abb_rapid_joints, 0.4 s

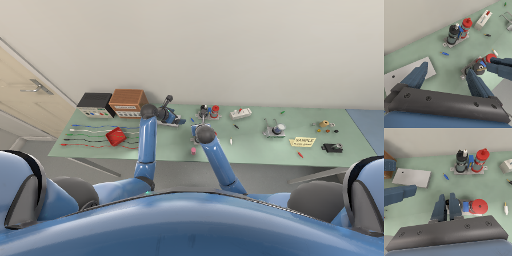R joints -32 -3 123 -15 -82 -161, 491 -28 182, 64 10 -76, 16 -99 0, 13. L joints -3 7 116 25 -90 146, 548 92 198, 46 -46 -76, -71 -71 0, 94. Torso joints 803. Base. Camera 97 1 832, 51 1 -86, 2 -100 0
T_ROB_R: MoveAbsJ [-31.6,-2.5,123.0,-14.6,-82.1,-160.7], vmax, fine, tool0;
T_ROB_R: g_MoveTo 12.7;
T_ROB_L: MoveAbsJ [-3.4,6.6,115.6,25.4,-90.0,145.8], vmax, fine, tool0;
T_ROB_L: g_MoveTo 93.6;
Set_torso [802.6];
Set_base [0.0,0.0,0.0];

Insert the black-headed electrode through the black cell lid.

T_ROB_R: MoveAbsJ [-31.6,-2.8,122.4,-14.6,-81.3,-160.4], vmax, fine, tool0;
T_ROB_R: g_MoveTo 0.0;
T_ROB_L: MoveAbsJ [-3.4,6.7,115.5,25.4,-90.0,145.8], vmax, fine, tool0;
Set_base [0.0,0.1,0.0];
